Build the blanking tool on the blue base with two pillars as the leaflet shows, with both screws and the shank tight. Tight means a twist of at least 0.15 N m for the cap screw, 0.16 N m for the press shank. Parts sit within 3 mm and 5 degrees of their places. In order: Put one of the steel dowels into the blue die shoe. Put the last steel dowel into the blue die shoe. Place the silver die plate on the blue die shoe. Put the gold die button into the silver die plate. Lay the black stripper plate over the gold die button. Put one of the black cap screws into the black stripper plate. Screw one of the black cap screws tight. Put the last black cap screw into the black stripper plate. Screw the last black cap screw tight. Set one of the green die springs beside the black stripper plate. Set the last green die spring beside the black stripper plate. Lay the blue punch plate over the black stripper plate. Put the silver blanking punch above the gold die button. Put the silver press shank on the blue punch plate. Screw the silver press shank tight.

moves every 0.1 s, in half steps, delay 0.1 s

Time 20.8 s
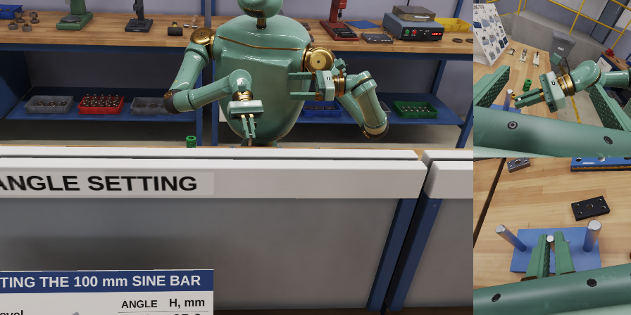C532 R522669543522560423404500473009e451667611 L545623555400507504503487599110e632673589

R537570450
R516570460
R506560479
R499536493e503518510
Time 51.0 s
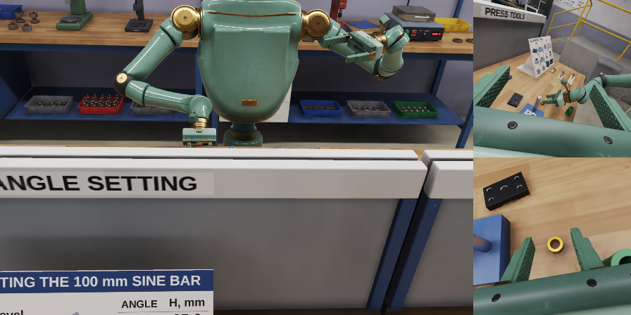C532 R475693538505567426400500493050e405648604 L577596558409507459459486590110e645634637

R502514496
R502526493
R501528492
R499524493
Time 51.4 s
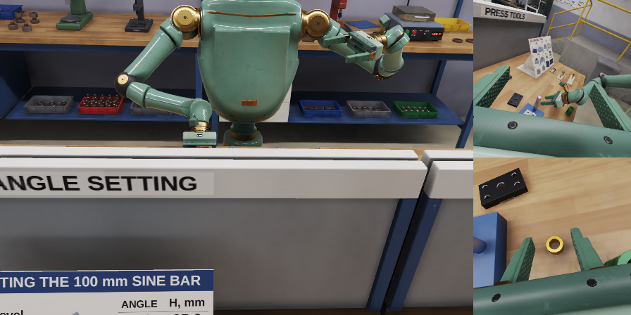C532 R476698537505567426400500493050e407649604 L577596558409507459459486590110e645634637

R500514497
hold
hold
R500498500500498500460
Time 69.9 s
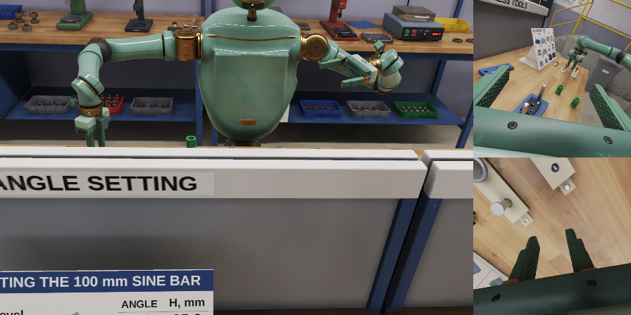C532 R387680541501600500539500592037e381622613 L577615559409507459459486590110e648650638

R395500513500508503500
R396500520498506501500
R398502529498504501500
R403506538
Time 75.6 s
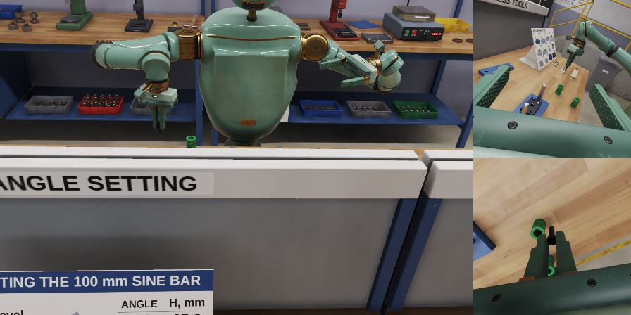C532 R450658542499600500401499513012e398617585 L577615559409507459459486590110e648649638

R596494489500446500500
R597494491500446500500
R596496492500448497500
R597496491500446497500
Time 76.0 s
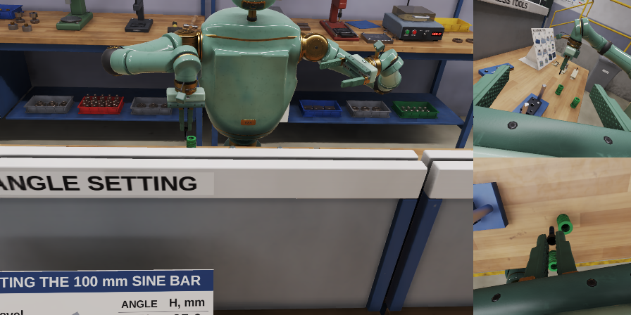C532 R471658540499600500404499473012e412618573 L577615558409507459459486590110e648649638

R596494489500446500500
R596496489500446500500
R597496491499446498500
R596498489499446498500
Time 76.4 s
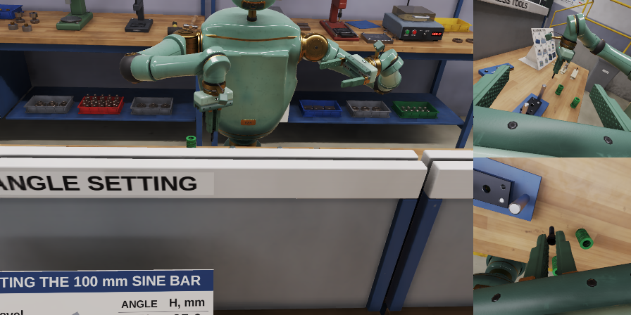C532 R492657537499600501423500437012e430619564 L577615558409507459459486590110e648649638

R596506489500446500500
R589522490500450500500
R562554492499466498500
R533580496499482498500
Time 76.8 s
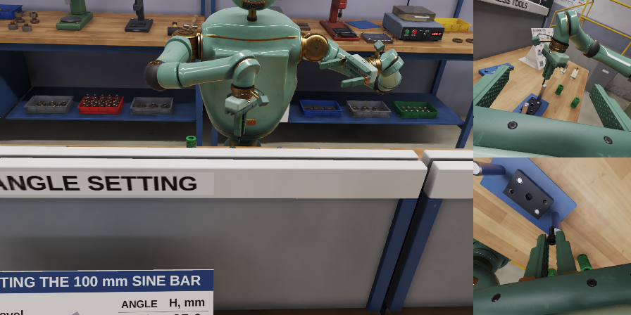C532 R512660535499600501452500412012e448626560 L577615558409507459459486590110e648649638

R509582498499492498500
R502566499
R498536501
R498512501
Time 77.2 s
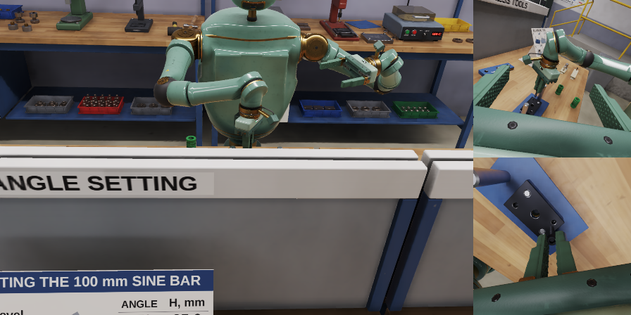C532 R514676535500600501457500410012e450638562 L577615558409507459459486590110e648649638

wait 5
R498498501
hold
hold
hold
R497504497
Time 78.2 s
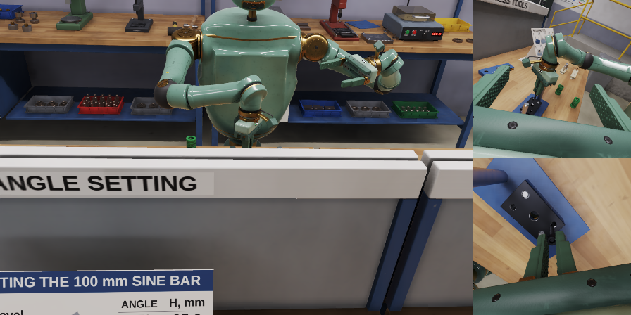C532 R514676535499600500457500410012e449638562 L577615558409507459459486590110e648649638

R498508494502500499500
R499508496
R499506498
R498506501
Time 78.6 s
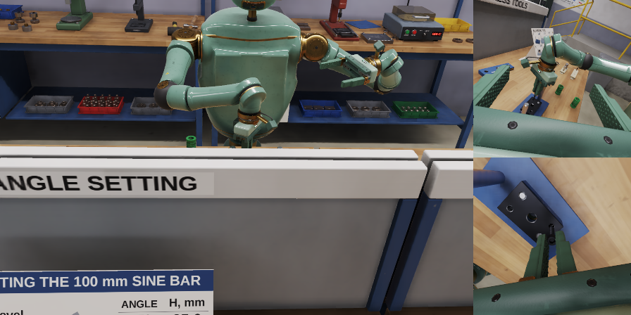C532 R514678534500600501457501410012e449639562 L577615558409507459459486590110e648649638

R500510503
R501520502
R500530500
R498532501
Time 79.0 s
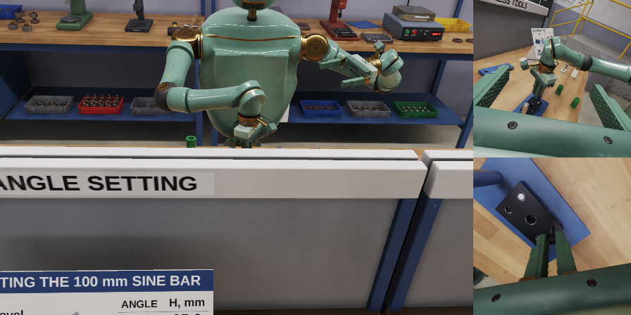C532 R514682534500600501457501410012e450642563 L577615558409507459459486590110e648649638

R500530503
R501518502
R500506500
hold
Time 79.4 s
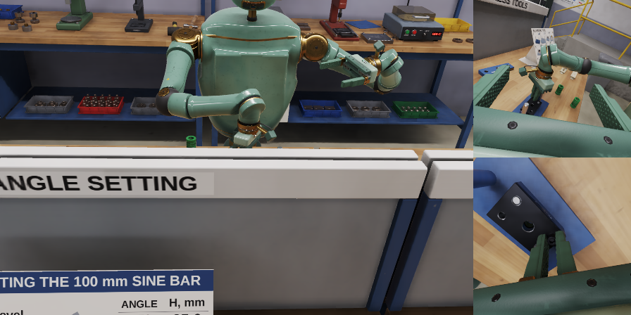C532 R514686534500600501457501410012e450645564 L577614559409507459459486590110e648649638

hold
R498504501499548498500
R498504501499596498500
R498504501500614500500e493480495
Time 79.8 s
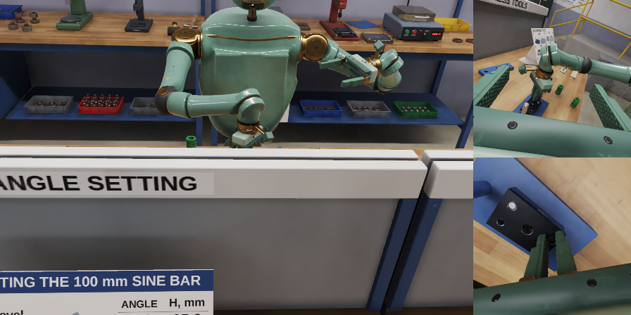C532 R514686534501600500429501430012e448643563 L577615559409507459459486590110e648649638

R498504501500614500500
R498504501500616500500
R498504501500616500500
R498504501502616499500
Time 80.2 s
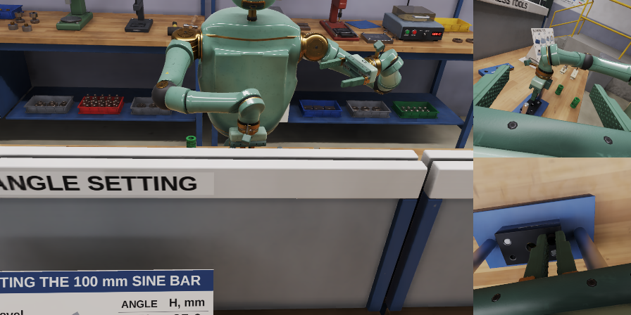C532 R514686534500600500400500507012e447637562 L577615559409507459459486590110e648649638

R498504501502616499500
R498504501500614500500
R498504501500614500500
R496504501500616500500
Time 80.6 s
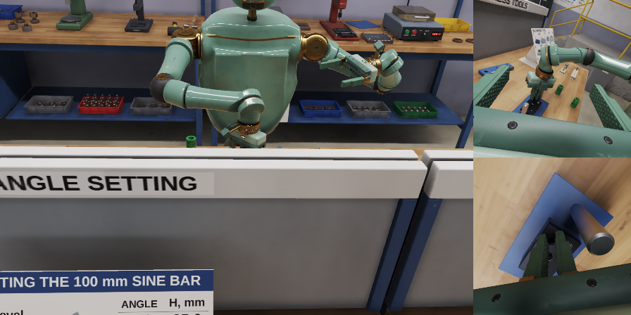C532 R514686534501600500440500580012e447631561 L577615559409507459459486590110e648649638

R496504501500614500500
R496504501500616500500
R496504501500616500500
R496504501500616500500
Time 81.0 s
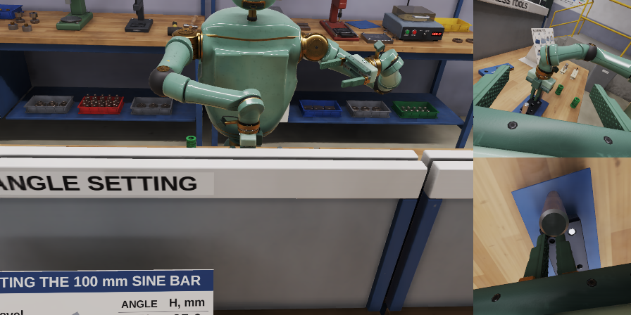C532 R514686534501600500521499598012e447625560 L577615559409507459459486590110e648649638

R496504501500616500500
R496504501500616500500
R496504501501614502500
R496504501501616502500
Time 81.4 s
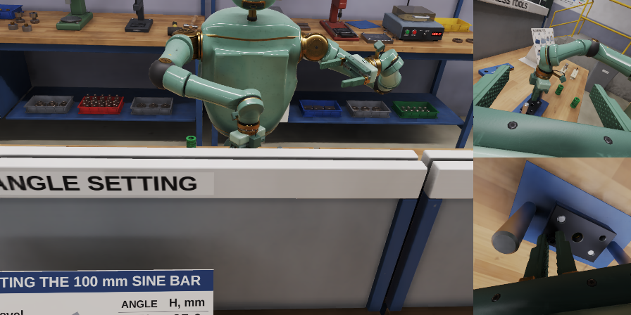C532 R514686534501600500587499549012e447618560 L577615559409507459459486590110e648649638

R496504501500616500500
R496504501500616500500
R494504502500616500500
R494504502500616500500
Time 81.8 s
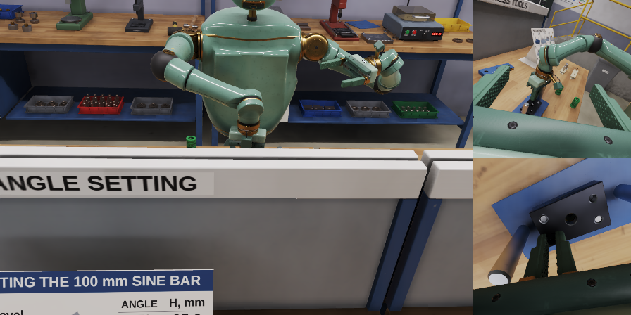C532 R514686534501600501594499466012e449612560 L577615559409507459459486590110e648649638

R494504502500608500500
R494504502501570502500
hold
R494504502500506503500
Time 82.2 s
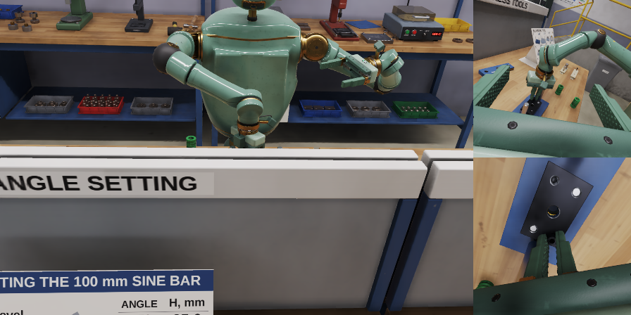C532 R514686534501600501565500424012e451607561 L577615559409507459459486590110e648649638

hold
hold
R498500501500500500500
hold
hold
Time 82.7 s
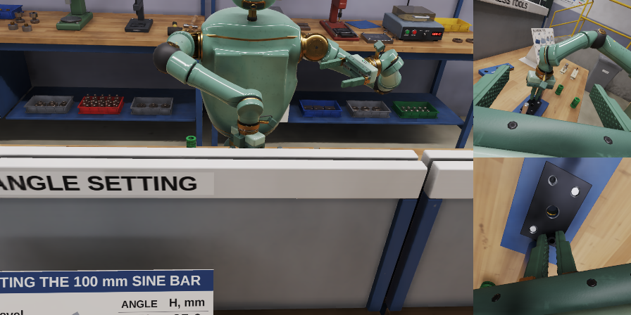C532 R514686534501600500564500423012e451607561 L577615558409507459459486590110e648649638

hold
R498498501
hold
hold
hold
R500498500500500500511
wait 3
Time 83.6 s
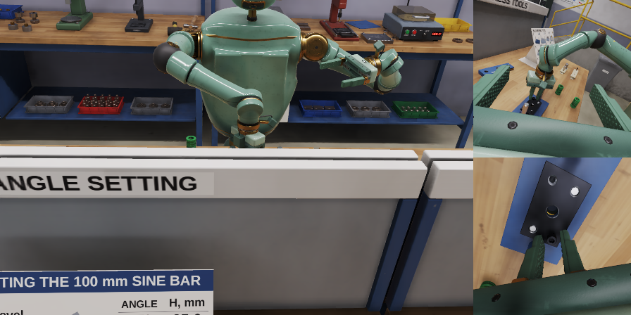C532 R514686534501600500564500423023e451607561 L577615558409507459459486590110e648649638

R500500503
R498502501501468502500
R496504501501420502500
R496504501501390502500
R498502501500382500500
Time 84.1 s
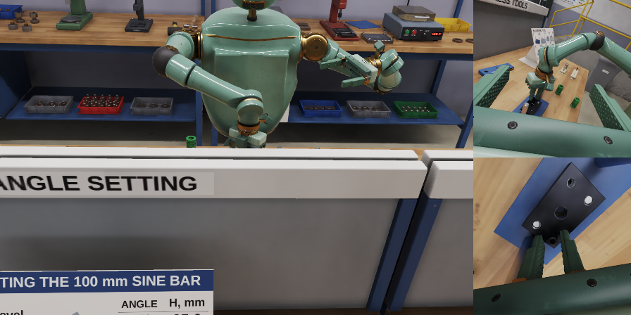C532 R514687534500600501593500463023e449612560 L577615558409507459459486590110e648649638

R501500502500380500500
R500500500501382502500
R500500500501382502500
R501500502502382499500
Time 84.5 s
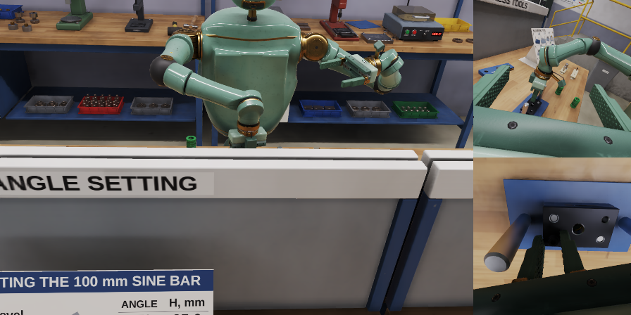C532 R514687534500600501587500550023e448619560 L577615558409507459459486590110e648649638

R501498502500380500500
R500498500500382500500
R500500500500382500500
R500500500500380500500
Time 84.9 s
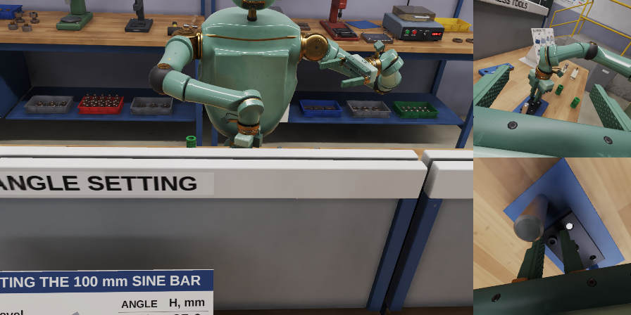C532 R514687534501600501515499599023e447626560 L577615558409507459459486590110e648649638

R501500502500380500500
R501500502498380501500
R500500500498382501500
R498498501501380502500
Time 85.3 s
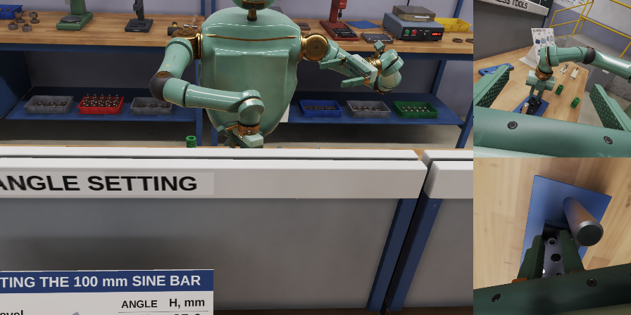C532 R514687534500600501432500574023e447632561 L577615558409507459459486590110e648649638

R498498501501380502500
R501500502500380500500
R501500502500380500500
R501498502500380500500
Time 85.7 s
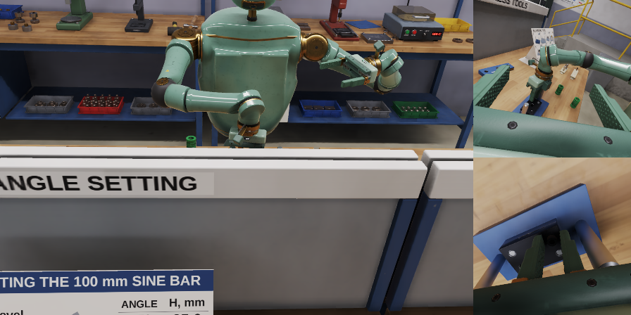C532 R514687534500600501400500492023e448638562 L577615558409507459459486590110e648649638

R500498500500382500500
R500500500500380500500e508536509
R500500500500380500500
R501500502500382500500
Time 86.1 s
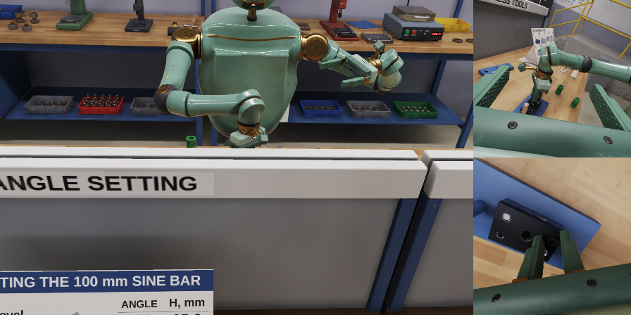C532 R514687534500600501444501417023e449645563 L577615558409507459459486590110e648649638

R500498500500414500500
R498500501500458500500
hold
hold
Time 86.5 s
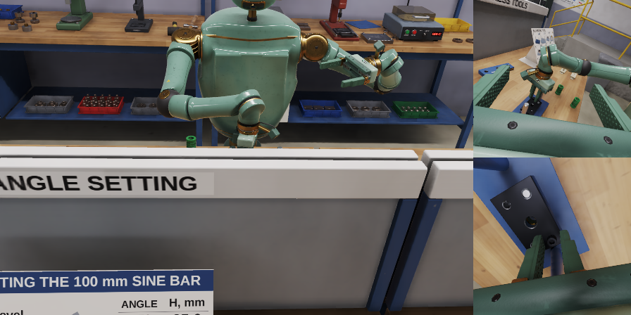C532 R514687534501600501481501402023e450647564 L577615558409507459459486590110e648649638

R500498500500502500478
hold
hold
hold
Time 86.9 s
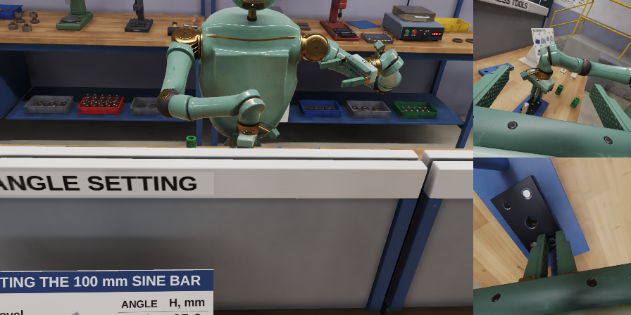C532 R514687534501600501480501402012e450647564 L577615559409507459459486590110e648649638

hold
R500500500498530501500
R500500500498578501500
R498500501500610500500e492478494
R498500501499618498500
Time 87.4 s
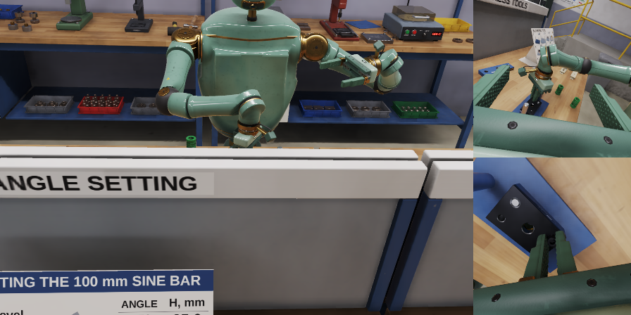C532 R514687534500600501445501416012e450645564 L577614559409507459459486590110e648649638

R498500501499618498500
R498500501500618500500
R498500501500618500500
R500500503500620500500
